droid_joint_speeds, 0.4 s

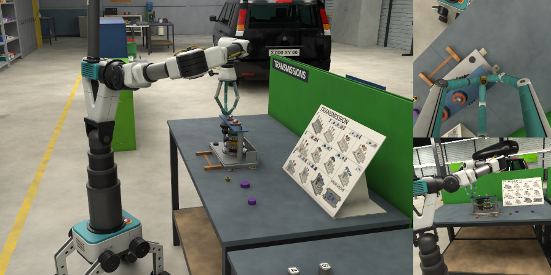R joints -4 104 16 105 -75 93 -151, 420 -433 177, -1 0 -100, 98 -18 -1, 12, tips 0 -11 199, 16 8 199, -8 5 199. Torso joints 284. Base. Camera -876 -1723 665, 64 70 -32, 74 -67 0

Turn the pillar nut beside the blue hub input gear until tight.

[0.04, 0.05, -0.10, 0.00, 0.03, -0.06, 2.05, 1.00, 0.000, 0.020, -0.009, -0.026, -0.011, -0.010, 0.023, -0.014, -0.013, 0.002, 0.000, 0.000, 0.000]
